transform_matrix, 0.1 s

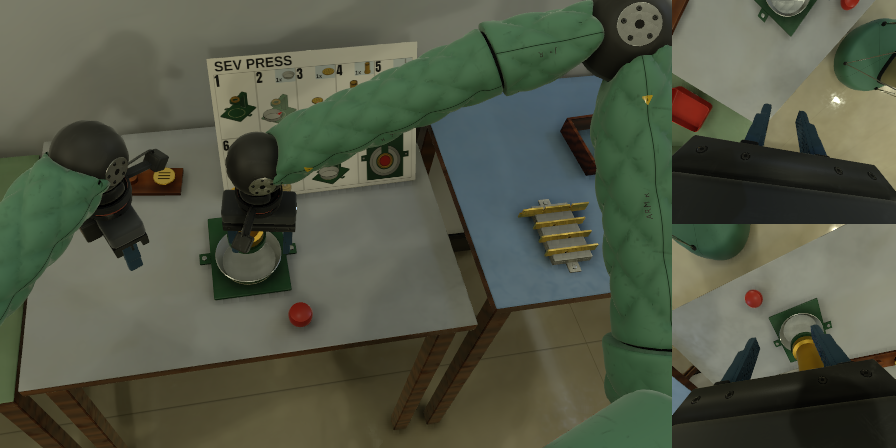R 653 52 205, 1 1 -100, 49 87 1, 73. L 685 250 293, 0 0 -100, -100 -10 0, 36. Camera 139 276 1085, 46 -33 -82, -51 -86 6
right matrix: -0.872 0.490 0.005 0.653 0.490 0.872 0.012 0.052 0.001 0.013 -1.000 0.205; gripper: 0.073
left matrix: 0.099 -0.995 -0.003 0.685 -0.995 -0.099 0.001 0.250 -0.001 0.003 -1.000 0.293; gripper: 0.036

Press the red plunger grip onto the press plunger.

right matrix: -0.935 0.355 0.003 0.627 0.355 0.935 0.012 0.036 0.002 0.012 -1.000 0.162
left matrix: 0.099 -0.995 -0.004 0.685 -0.995 -0.099 0.002 0.250 -0.002 0.003 -1.000 0.292
